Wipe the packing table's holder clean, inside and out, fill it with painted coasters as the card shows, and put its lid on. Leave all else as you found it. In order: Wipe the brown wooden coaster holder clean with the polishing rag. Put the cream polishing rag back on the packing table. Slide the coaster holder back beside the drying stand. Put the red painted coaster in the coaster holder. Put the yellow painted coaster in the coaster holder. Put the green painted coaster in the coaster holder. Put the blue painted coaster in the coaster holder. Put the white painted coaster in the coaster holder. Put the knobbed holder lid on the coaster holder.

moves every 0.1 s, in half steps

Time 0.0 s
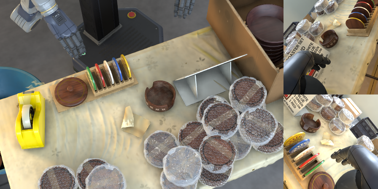C559 R432795479500600500572500430096t515488623i521606624m504606625r487607622l472604602e384810521 L529804529495600497525504597096t515512623i521394624m504394625r487393622l472396602e561813600

R500498502 L500498502t502499500i500501500m500501500r500501500l500501500
Lt499490501i501500500m500514501r500509502l500509505
Lt498479502i501514503m500515501r499515503l497512506
Lt498469502i500514503m499514500r496515502l497513505
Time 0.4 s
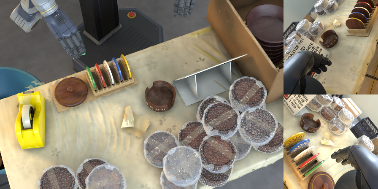C559 R432795479500600500572500430096t515488623i521606624m504606625r487607622l472604602e384810521 L528804529495600497525504597077t514497625i522403626m504407626r487405624l470406608e561812600

L500500504t500470500i500514503m499512500r496515501l497513505
Lt501480499i500511501m500511501r499515500l498513503
Lm500510501r501514499l499513503
Lm500510500r502514498l500513501
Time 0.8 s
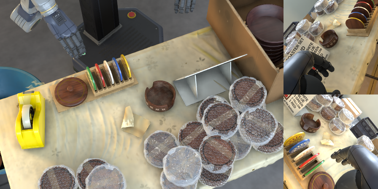C559 R432795479500600500572500430096t515488623i521606624m504606625r487607622l472604602e384810521 L528804529495600497525504597038t515472625i522417628m503421627r485424624l468424612e561813600

Li499504499m500511499r502514497l502513500
Li499504500m501511499r502513497l504512500
Li500505499m501509499r502513496l505511499
Li500504499r501513495l505511498
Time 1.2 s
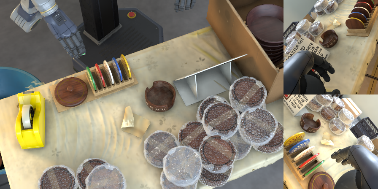C559 R432795479500600500572500430096t515488623i521606624m504606625r487607622l472604602e384810521 L528804529495600497525504597028t515471625i521422627m504434626r487441619l473440612e561813600

Li500503499r501512494l504511497
Li500504499r502512494l504511496
Li500504499r502511493l504511496
Lr501510492l504510495
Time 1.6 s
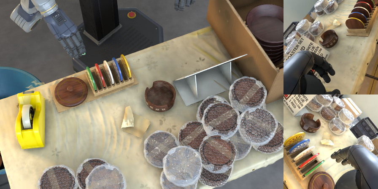C559 R432795479500600500572500430096t515488623i521606624m504606625r487607622l472604602e384810521 L528804529495600497525504597025t515471625i521427626m504435625r489457611l478454607e561813600

L500498504r501510492l504510494
Lr501509491l504509494
Lr501509491l504507494
Lr501508491l504505495
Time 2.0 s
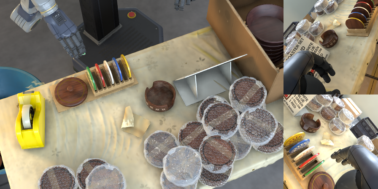C559 R432795479500600500572500430096t515488623i521606624m504606625r487607622l472604602e384810521 L528804529495600497525504597025t515471624i521428626m504435625r491469600l481466599e561813600

Lr501507490l503503496
Lr501507490l503502496
Rr500498500 Lr501506490
Ri501500500m501500500r500475500l501490505 Lr501503492l503501497
